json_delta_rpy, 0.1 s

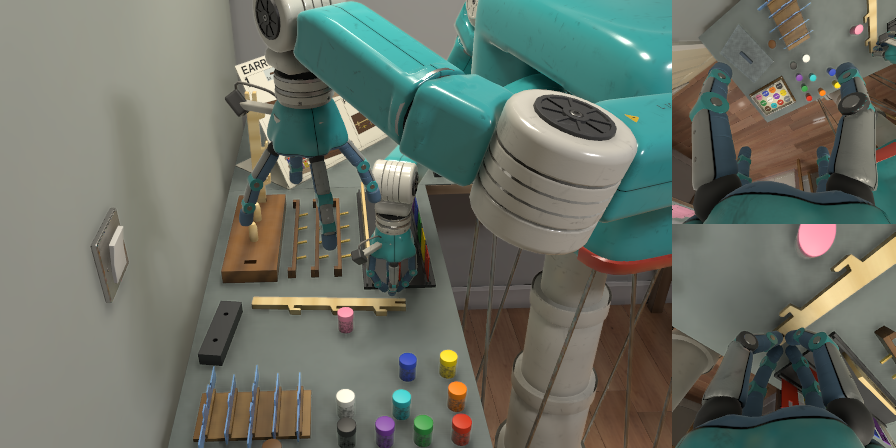R 254 -167 56, 1 2 -100, -26 -96 -2, 9, tips 0 -11 123, 11 0 123, 0 12 123, -11 0 123. L 456 120 428, 0 0 -100, 1 -100 0, 126, tips 0 73 123, 73 0 123, 0 -73 123, -73 0 123. Base. Camera 593 751 812, -21 -82 -54, -96 27 -3

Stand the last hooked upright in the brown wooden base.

{"right": {"position": {"x": -2.6, "y": 1.7, "z": 0.3}, "rotation": {"roll": 0.0, "pitch": 0.0, "yaw": -1.8}}}
